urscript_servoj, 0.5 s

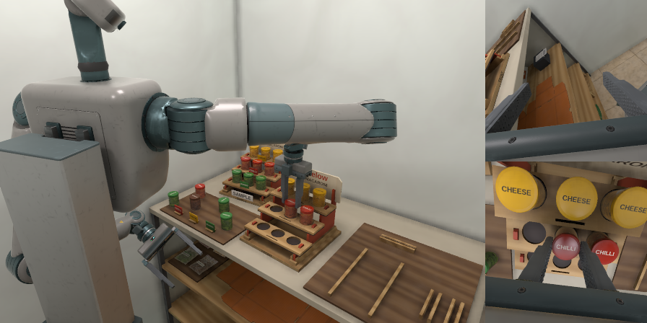R joints 88 65 -111 118 -101 71 76, 490 -377 1035, 0 0 -100, -36 -93 0, 47. L joints -24 2 -16 112 -121 84 -123, 209 -79 869, -15 -89 -44, -78 38 -50, 128. Torso joints 914. Base. Camera -537 -611 1629, 85 35 -38, 37 -93 -2
servoj([1.5444, 1.1335, -1.9339, 2.0526, -1.7676, 1.2331, 1.3274]) # right
rq_move(161) # right
servoj([-0.4197, 0.0320, -0.2830, 1.9556, -2.1112, 1.4631, -2.1433]) # left
rq_move(0) # left
set_torso([0.914])
set_base([0.000, 0.000, 0.0000])

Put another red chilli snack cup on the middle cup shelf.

servoj([1.5387, 1.1310, -1.9336, 2.0496, -1.7703, 1.2292, 1.3277]) # right
rq_move(140) # right
set_base([0.000, 0.000, -0.0002])
